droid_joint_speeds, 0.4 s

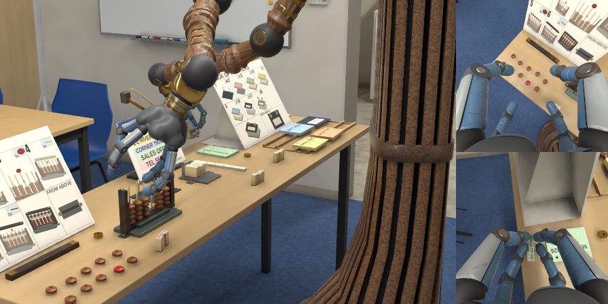R joints -11 26 37 54 -53 -87 -116, 592 -487 82, -33 -51 -79, -29 85 -43, 21, tips 0 -19 177, 17 0 177, 2 22 178, -22 -1 178. L joints -28 63 122 113 -15 -74 40, 585 514 240, 56 13 -82, 72 -56 41, 106, tips 0 63 179, 63 0 179, 0 -63 179, -63 0 179. Torso joints 612. Base. Camera 189 2066 772, 10 -95 -29, -99 -11 -1

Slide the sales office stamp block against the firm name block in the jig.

[-0.07, -0.04, 0.00, 0.15, 0.04, -0.11, -0.04, 0.91, 0.000, 0.000, 0.000, 0.000, 0.000, 0.000, 0.000, 0.000, 0.000, 0.000, 0.000, 0.000, 0.00, 0.00, 0.00, 0.00, 0.00, 0.00, 0.00, 0.46, 0.000, 0.000, 0.000, 0.000, 0.000, 0.000, 0.000, 0.000, 0.000, 0.000, 0.000, 0.000, 0.000, 0.000, 0.000, 0.000]
